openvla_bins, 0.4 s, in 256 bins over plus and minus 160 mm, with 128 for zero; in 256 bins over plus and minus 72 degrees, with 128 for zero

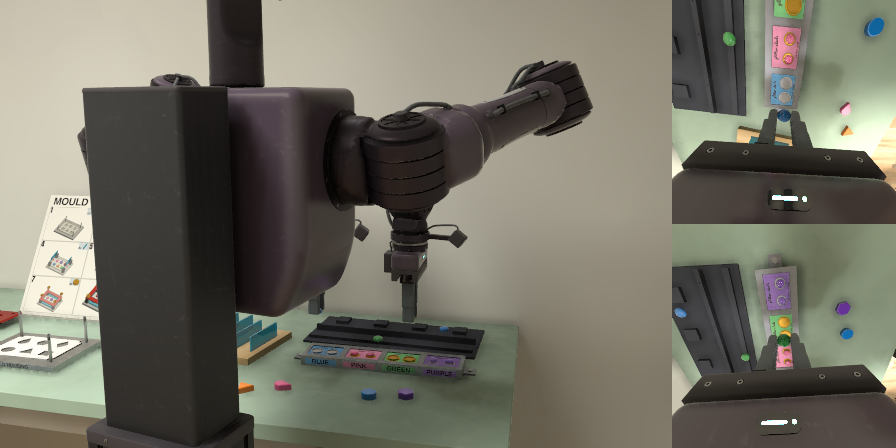R 134 162 1275, 1 98 18, -27 18 -95, 19. L -37 154 1325, 1 98 18, -28 18 -94, 19. Base. Camera 497, -1 -98 -18

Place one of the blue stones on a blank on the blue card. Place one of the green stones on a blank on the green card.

129 162 135 128 128 128 37 128 163 134 128 128 128 37 128 128 128
